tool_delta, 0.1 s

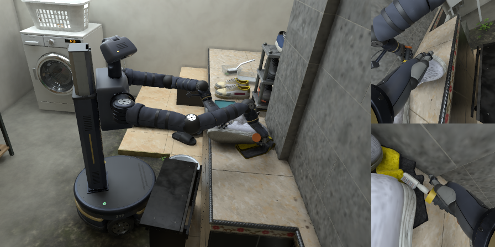R 416 834 1156, -17 97 -18, 93 10 -34, 0, tips 65 96 78, 21 44 89, 5 40 84, -11 39 79, -29 45 71. L 188 812 1310, 9 99 -14, -50 17 85, 30, tips 55 -104 75, 27 -143 97, 4 -153 102, -17 -146 97, -40 -123 85. Base. Camera 1564, 3 53 85, 100 -6 0

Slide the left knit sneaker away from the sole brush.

R501501501500500499500t499499502i500498494m500500493r500500495l500500499 L497502502497501498497t501500500i500500500m495505505r500501500l500500500 B500500500
